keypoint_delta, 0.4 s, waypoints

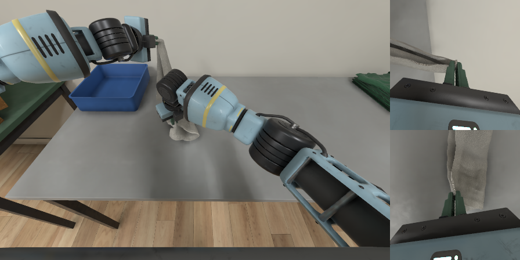R -85 436 434, -11 95 28, 85 -5 52, 5. L -142 187 581, 25 30 92, 8 -95 29, 5. Base. Head 0 49. Camera 516, 0 75 66, 100 0 0

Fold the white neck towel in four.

R495519500504500502496500498 L500500500500504499500495501 B500500500 E500499
